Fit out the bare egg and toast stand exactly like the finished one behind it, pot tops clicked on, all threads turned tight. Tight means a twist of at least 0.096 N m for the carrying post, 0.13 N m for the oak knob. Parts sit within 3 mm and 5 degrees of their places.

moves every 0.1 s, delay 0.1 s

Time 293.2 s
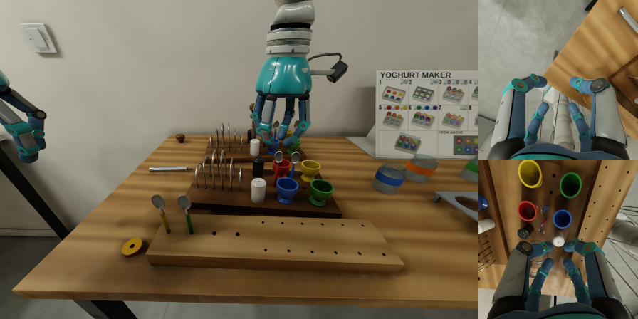C529 R516530319501600500436501423027t500480623i520500623m500520623r480500623e581459295 L421527300502600501516499599049t500531623i531500623m500469623r468500623e368441259 E500530

R458498472500516501500
R458500472500516501500
R459500472500515500500e461498498
R461501473500514500500e463497496
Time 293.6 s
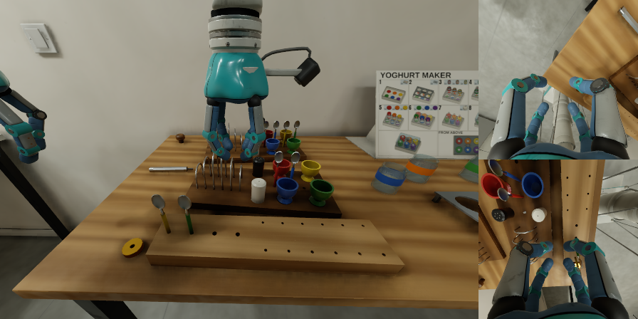C529 R497529307500600500420500440027t500480623i520500623m500520623r480500623e566459296 L421527300502600501516499599049t500531623i531500623m500469623r468500623e368441259 E500530

R464503476500513501500
R473506482500511501500
R483507488500507500500
R492508494500503500500
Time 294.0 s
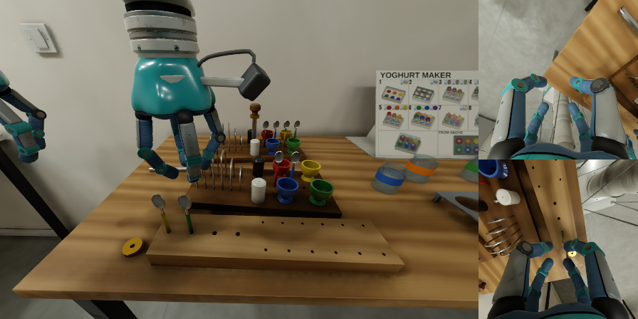C529 R482531297500600500410500457027t500480623i520500623m500520623r480500623e551459295 L421526300502600501516499599049t500531623i531500623m500469623r468500623e368441259 E500530

R498508498
R501505499
hold
hold
